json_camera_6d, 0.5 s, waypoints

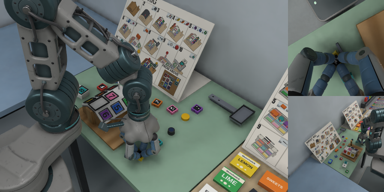R -12 165 889, 1 74 67, 52 -58 63, 12, tips 0 -16 155, 19 0 156, 0 15 154, -15 0 153. Base. Camera 747, -1 -74 -67
{"arm": {"position": [-0.012, 0.165, 0.889], "rotation": [-0.852, -0.346, 0.393, 0.523, -0.576, 0.628], "gripper": 0.012, "thumb": [0.000, -0.016, 0.155], "index": [0.019, 0.000, 0.156], "middle": [0.000, 0.015, 0.154], "ring": [-0.015, 0.000, 0.153]}, "base": [0.000, 0.000, 0.000]}

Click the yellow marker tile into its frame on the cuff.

{"arm": {"position": [-0.015, 0.134, 0.865], "rotation": [-0.800, -0.399, 0.449, 0.600, -0.542, 0.589], "gripper": 0.016, "thumb": [0.000, -0.017, 0.158], "index": [0.018, 0.000, 0.157], "middle": [0.000, 0.017, 0.157], "ring": [-0.018, 0.000, 0.157]}, "base": [0.000, 0.000, 0.000]}
